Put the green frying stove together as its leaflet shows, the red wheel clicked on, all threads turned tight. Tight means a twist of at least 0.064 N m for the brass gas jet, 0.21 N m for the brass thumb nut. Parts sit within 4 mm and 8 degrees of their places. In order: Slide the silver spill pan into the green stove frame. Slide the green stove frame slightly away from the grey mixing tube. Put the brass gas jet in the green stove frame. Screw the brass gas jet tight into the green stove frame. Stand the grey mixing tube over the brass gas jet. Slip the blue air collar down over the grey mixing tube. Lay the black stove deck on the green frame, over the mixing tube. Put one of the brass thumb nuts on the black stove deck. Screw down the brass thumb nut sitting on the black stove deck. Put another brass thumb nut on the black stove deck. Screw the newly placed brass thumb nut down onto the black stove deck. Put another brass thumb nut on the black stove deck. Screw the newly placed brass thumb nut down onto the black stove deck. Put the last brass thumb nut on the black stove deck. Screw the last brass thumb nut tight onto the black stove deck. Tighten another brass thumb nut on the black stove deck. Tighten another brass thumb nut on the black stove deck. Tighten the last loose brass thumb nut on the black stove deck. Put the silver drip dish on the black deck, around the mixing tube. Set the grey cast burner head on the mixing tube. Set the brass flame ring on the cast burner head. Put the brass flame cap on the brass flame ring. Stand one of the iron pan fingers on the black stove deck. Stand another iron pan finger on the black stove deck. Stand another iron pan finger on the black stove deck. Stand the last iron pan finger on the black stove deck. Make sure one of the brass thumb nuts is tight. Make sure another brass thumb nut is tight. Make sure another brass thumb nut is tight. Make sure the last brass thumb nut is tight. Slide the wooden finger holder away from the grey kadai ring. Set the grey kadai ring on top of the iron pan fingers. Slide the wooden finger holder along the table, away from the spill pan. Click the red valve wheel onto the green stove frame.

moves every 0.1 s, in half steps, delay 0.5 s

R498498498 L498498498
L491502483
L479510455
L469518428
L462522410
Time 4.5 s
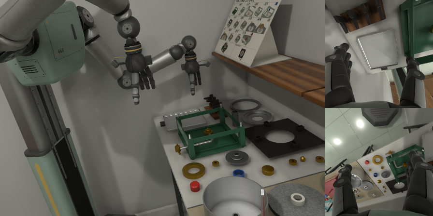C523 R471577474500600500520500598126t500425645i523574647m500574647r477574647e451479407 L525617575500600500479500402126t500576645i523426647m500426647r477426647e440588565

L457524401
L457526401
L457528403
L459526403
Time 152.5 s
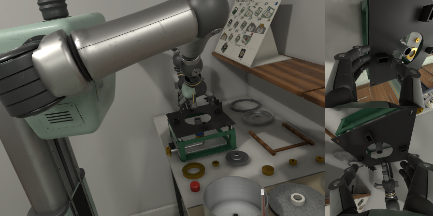C523 R519605491504583555400499507099t500441645i523558647m500558647r477558647e520511382 L515628539507593464518464408039t500529646i523473646m500473646r477473646e444527559

L498502498
L498502496
L496502496
L496502496
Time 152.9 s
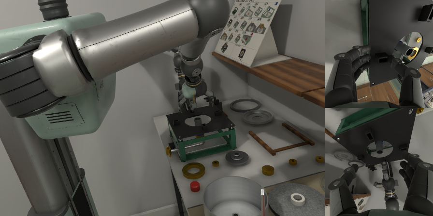C523 R519605491504583555400499507099t500441645i523558647m500558647r477558647e521511382 L515630539506593464517464408039t500529646i523473646m500473646r477473646e445527559

L498502498
L498502498
L498502498
hold
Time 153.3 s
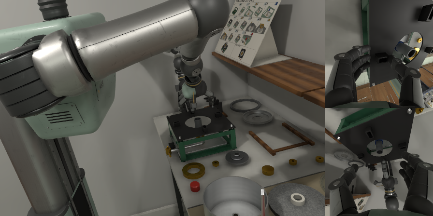C523 R519605491504583555400499507099t500441645i523558647m500558647r477558647e521511382 L515632539506593464517463409039t500529646i523473646m500473646r477473646e445528559

L496498496
hold
hold
L498494498
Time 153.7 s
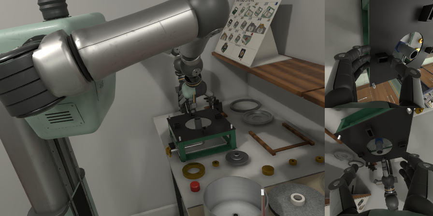C523 R519605491504583555400499507099t500441645i523558647m500558647r477558647e521511382 L515634539506593464517463409039t500529646i523473646m500473646r477473646e446528559

hold
hold
L498494498
L498492498
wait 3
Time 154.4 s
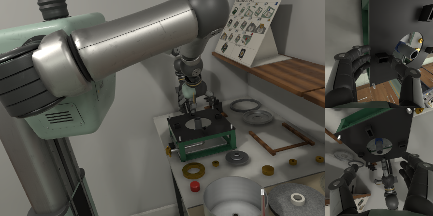C523 R519605491504583555400499507099t500441645i523558647m500558647r477558647e520512382 L515634539506593464517463409039t500529646i523473646m500473646r477473646e446528559

Lt500474489m500512497
L498498496500500500500t500487496i500506499m500506499r500506499
Lt500501500i500500501m500500501r500500501
Li500499500m500499500r500499500
R498498498 L496498498t500501500i500499500
Lm500499500r500499500
Lt500501500i500499500m500499500r500499500
Lt500505500i500495500m500495500r500495500
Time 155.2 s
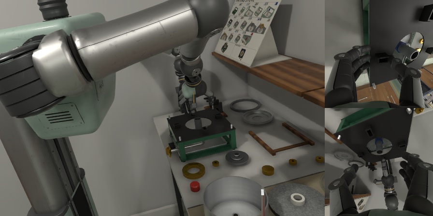C523 R519604491504583555400499507099t500441645i523558647m500558647r477558647e521511382 L515634539506594466517465408040t500530646i523472647m500472646r477472647e447528559

Lt500506500i500494500m500493500r500494500
Lt500504499m500495500
Li500498500m500499500r500498500
Lt500500499
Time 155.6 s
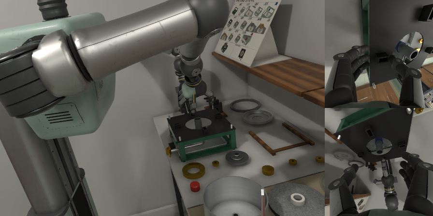C523 R519605491504583555400499507099t500441645i523558647m500558647r477558647e520511382 L515634539506593464517463408044t500532646i523470647m500470647r477470647e447528559

Lt500499500i500501500r500501500
L498492498t500499500
L498482498
L498472496
L498464496
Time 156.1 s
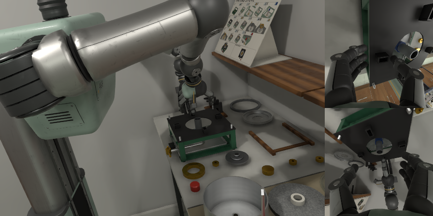C523 R519605491504583555400499507099t500441645i523558647m500558647r477558647e520511382 L515634539506593464517463409053t500536645i523465647m500466647r477465647e447528559

L498470498
L498484500
hold
hold
hold
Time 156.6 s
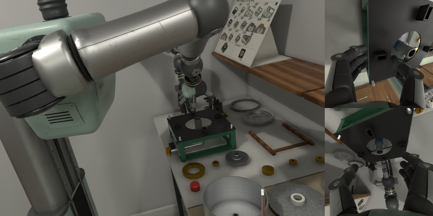C523 R519605491504583555400499507099t500441645i523558647m500558647r477558647e520511382 L515630539506593464517463409052t500536645i523466647m500466647r477466647e444527559

Lt500502501i500495501m500497501r500495501
Lt500513503i500480502m500487503r500480502
Lt500524503i500460499m500473502r500460499
Lt500534500i500447489m500466499r500447489
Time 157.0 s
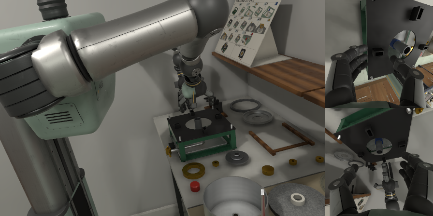C523 R519604491504583555400499507099t500441645i523558647m500558647r477558647e520511382 L515627539506593464517463409052t500536645i523466647m500466647r477466647e444527559

Lt500532497i500452482m500471497r500452482
Lt500521497i500472486r500472486
Li500486491r500486491
Lt500505498i500493495r500493495
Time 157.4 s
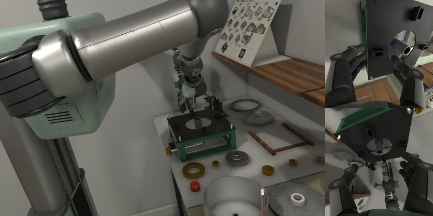C523 R519604491504583555400499507099t500441645i523558647m500558647r477558647e520511382 L515627539506593464517463409072t500545648i523449649m500455649r477449649e444527559

Lt500502499i500494495m500500499r500494495
R499492482494500500500 L509490489500492500500t500498499m500504500
R503484458484500501500 L531478478500482502500t500494500m500507500
R508474433474500502500 L550470463500472506500t500490500m500510500
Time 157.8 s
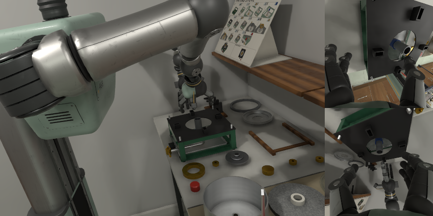C523 R519605491504583555400499507099t500441645i523558647m500558647r477558647e520511382 L515627539506593464517463409126t500574646i523404634m500427647r477404634e444527559

R510468415468500502500 L565466450498462506500t500489500m500511500
R514466407464500502500 L572468437496452506500t500490500m500511500
R512464405462500505500e480440501 L575472429493446509500t500492500m500511500
R510464409462500505500e476440506 L575480423489442509500t500494499m500511500
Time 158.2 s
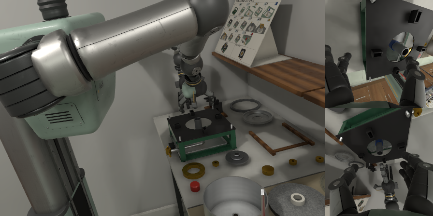C523 R519603487503586550400500507099t500441645i523558647m500558647r477558647e520508381 L518625537507593464523463410125t500572645i523398629m500430647r477398629e445527559

R512466409462500503500 L575488417487438509500t500494499m500512500
R511472419466500502500 L572494415485438511500t500494499m500512500
R508476435474500502500 L572498413483438511500t500492500m500512500
R503484460484500501500 L572502411481438511500t500492500m500512500
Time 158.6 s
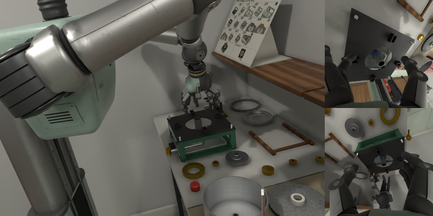C523 R523597467502596527400500507099t500441645i523558647m500558647r477558647e518496378 L534619525514593465555463425100t500561646i523398629m500443647r477398629e454527558

R499494482 L570506413479440509500t500491500m500512500e569508475
L572510413479442509500t500491500m500512500
L571514419478444507500t500491500m500505500
L571522419476446504500t500491500m500505500
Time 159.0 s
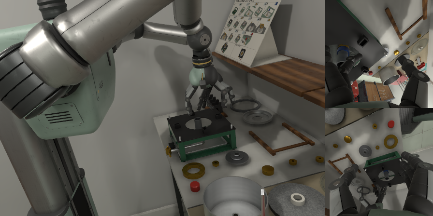C523 R525591450501600503400500507099t500441645i523558647m500558647r477558647e514486379 L552618507523590463585463462080t500555645i523398629m500457647r477398629e468528555

L569526425476452500500t500491500m500504500
L573530427476454496500t500490500
L577536429473454492500t500489500
L579542429469456490500t500497500i500500501m500506499r500500501
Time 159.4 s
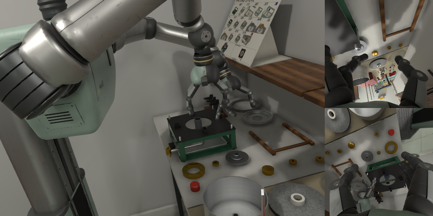C523 R526590448500600501400500508099t500441645i523558647m500558647r477558647e513486379 L569621488533586461594467508059t500546645i523398629m500469647r477398629e483531549

L580546433469460488500t500490498i500503503m500517495r500504503
L582548436467460490500t500498500i500499500m500499500r500500501e544568433
L584548438466462494500t500498500m500497501
L582552444468464504500t500498500i500499499m500491502r500496496
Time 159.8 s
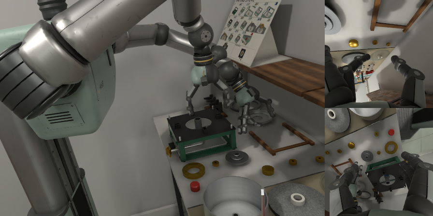C523 R526590448500600500400500508099t500441645i523558647m500558647r477558647e513486379 L586628472549578460584471546045t500536645i523398629m500473647r477398629e494540540

L583560452471466518500t500498500
L566560466478470524500i500499499
L539558479485478521500r500496496
L516542493493488515500i500497497r500496496
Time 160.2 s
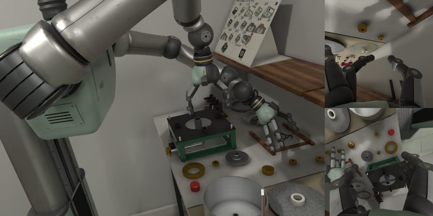C523 R526590448500600500400500508099t500441645i523558647m500558647r477558647e513486379 L605638457565564459564482575035t500531645i523397629m500478646r477401632e504555526

hold
L498498502500498500500
hold
hold
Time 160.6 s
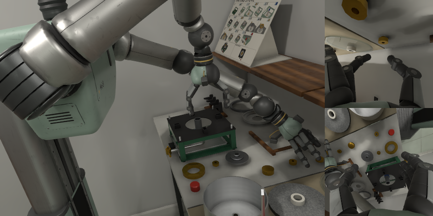C523 R526590448500600501400500508099t500441645i523558647m500558647r477558647e513486379 L619650449565566462548504587038t500529645i523400631m500474646r477401632e511564508

hold
hold
R498500496
R498500496
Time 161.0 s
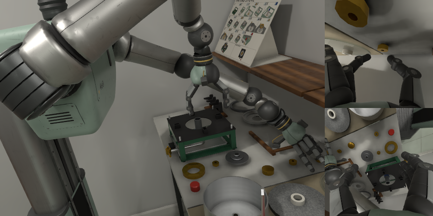C523 R526590448500600500400500508099t500441645i523558647m500558647r477558647e513486379 L620654449563568462545508589038t500529645i523400631m500474646r477401632e513567501

hold
hold
L496502504
L497510508
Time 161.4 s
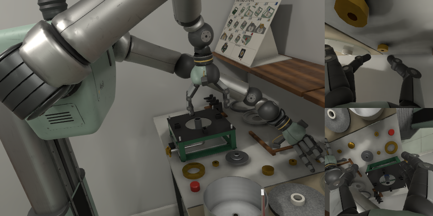C523 R526590448500600501400500508099t500441645i523558647m500558647r477558647e513486379 L621654449563568463545508589038t500529645i523400631m500474646r477401632e513567501

L496524506
L496532500
L496522496
hold
hold
